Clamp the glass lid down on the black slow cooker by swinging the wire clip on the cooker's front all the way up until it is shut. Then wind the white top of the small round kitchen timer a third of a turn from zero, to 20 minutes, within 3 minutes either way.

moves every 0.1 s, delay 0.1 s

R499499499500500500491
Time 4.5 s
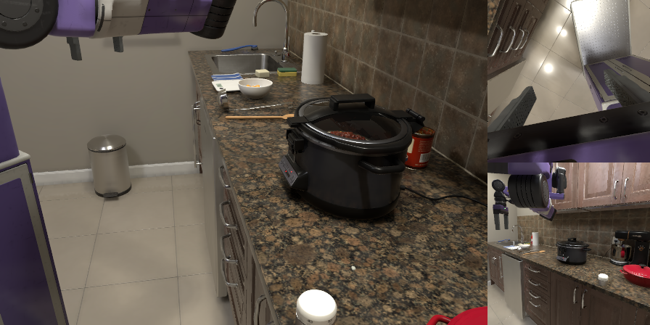C526 R413556499500600500444500417110e481524462

R507503498
R519510497500500500481
R531517497e523509477
R541522497500500500491e533504466
R546525496500498498500e532499464
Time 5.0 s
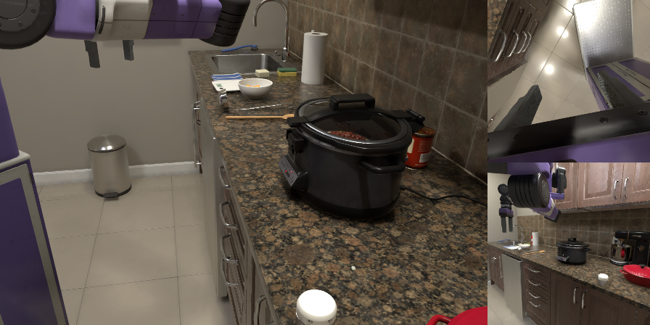C526 R423562498500600500444500417083e487527457

R548526495499495495490e527500467
R548525495499492492500e519502474
R550524495498489489500e515502478
R550523494497487487500e513499480
R550522493497486486500e513499479
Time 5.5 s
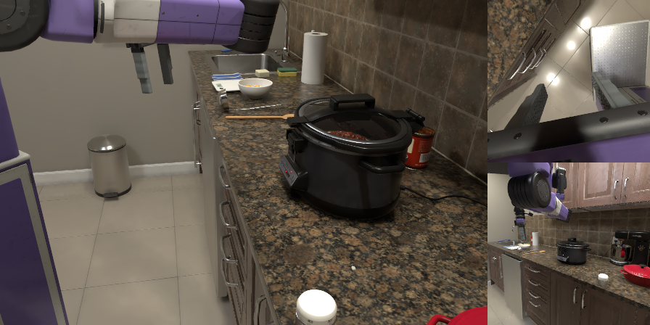C526 R450576496513599498456504410072e500527440

R550522491498486487500
R549521490498486487500
R550519489498486486500
R549518488497486486500e512498474
R549518486497486487500e511504471
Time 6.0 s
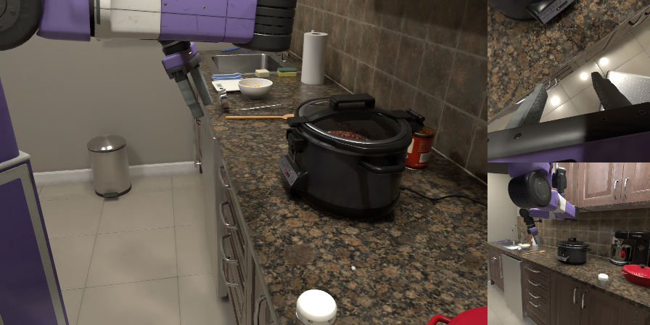C526 R478589491538593500483507402072e507526428

R549517486498486487500e511500469
R549516484498486487500e510494469
R549515483497487487500e509491470
R546514484498488488500e507493471
R540512486499490490500e506493473
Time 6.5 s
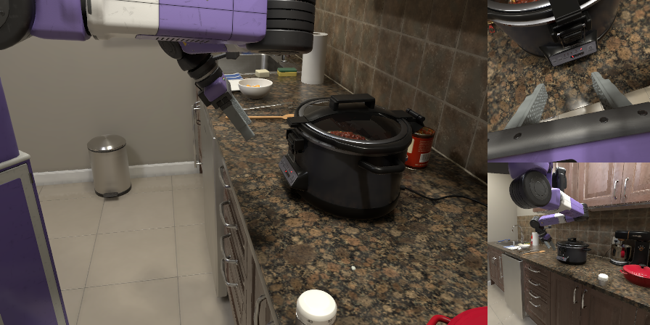C526 R506599483558581508510502401072e513524411

R530509489499493494500e504497478
R522506492e502500484
R513504495e501501490
Re501498496
hold
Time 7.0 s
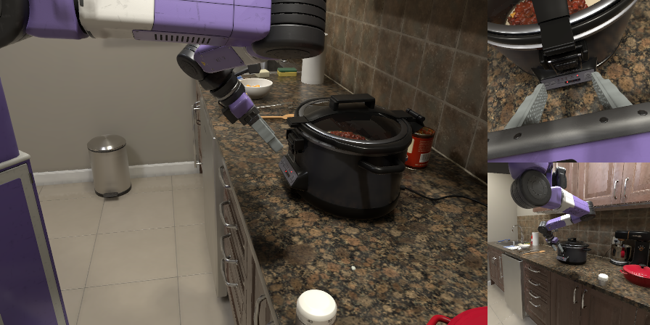C526 R519604479563577512518500402072e515523401

R498498499500500499500
R499498499
hold
R499498500
hold
R498497500
R498497499
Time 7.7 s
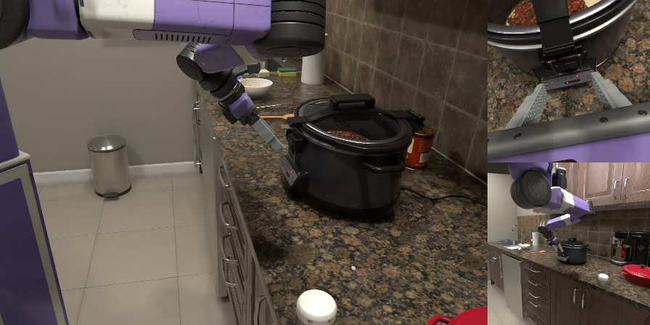C526 R519603479563577512518500402072e515522401

hold
hold
hold
R504506500
R510514501500500500497
R515519502
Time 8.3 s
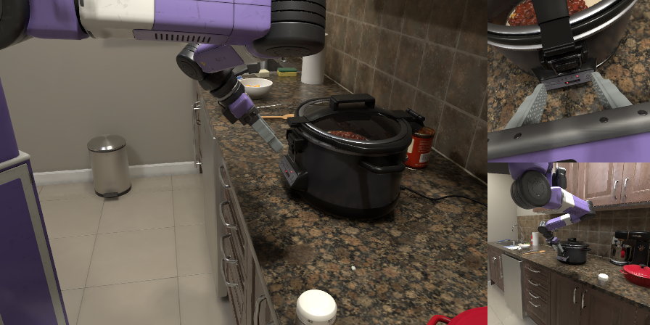C526 R519604479563577512518500402072e515523401

R517521502
R515519502501499500500
R512516501
R509510501
R505506500
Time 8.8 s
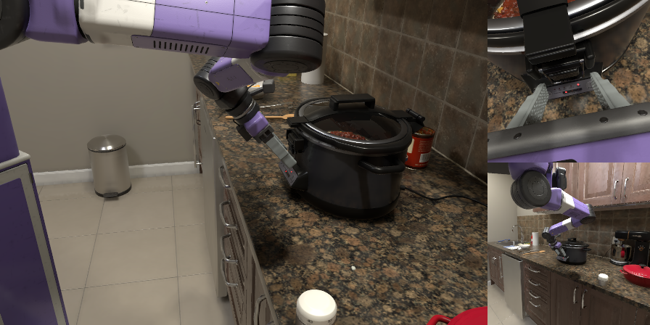C526 R528615480563577512519500402069e515528400

R502502500
hold
hold
R498498499500500500460
R499499499500500500460
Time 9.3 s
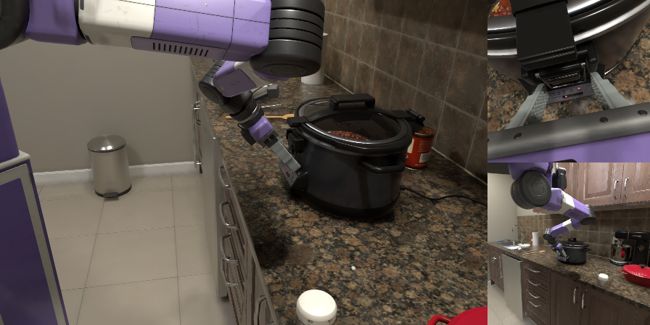C526 R530617481563577512519500402069e515529400

R499499500500500500460
R499499500500500500460
R499498499500500500490
R499498499500500500490
R498498499500500500490
R494498499
R489497498500500501500
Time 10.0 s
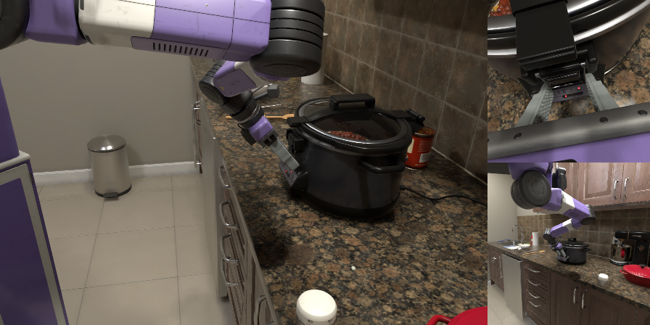C526 R530617480563577512519500402053e515529400

R484494497499500502500
R480491496499500503500
R479486496499500504500
R480481496499500504500e501493497
R483477497500500504500
